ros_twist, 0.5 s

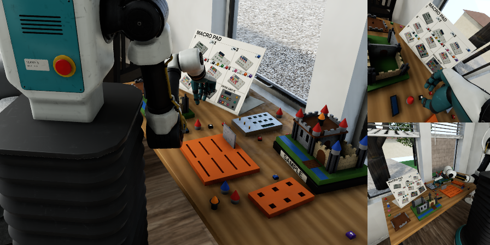R 468 -320 133, 2 0 -100, 91 -41 1, 23, tips 14 28 125, 23 66 125, 6 66 126, -10 40 66, -21 39 59. Base. Camera -746 -357 728, 86 7 -50, 8 -100 0

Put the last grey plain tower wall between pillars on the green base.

twist: {linear: {x: -0.117, y: -0.114, z: -0.012}, angular: {x: 0.01, y: 0.01, z: -0.68}}
gripper: {position: 0.024}
thumb: {thumb_x: 0.000, thumb_y: 0.000, thumb_z: 0.000}
index: {index_x: 0.000, index_y: 0.000, index_z: 0.000}
middle: {middle_x: 0.000, middle_y: 0.000, middle_z: 0.000}
ring: {ring_x: 0.000, ring_y: 0.000, ring_z: 0.000}
little: {little_x: 0.000, little_y: 0.000, little_z: 0.000}
cmd_vel: {linear: {x: 0.000, y: 0.000}, angular: {z: 0.000}}
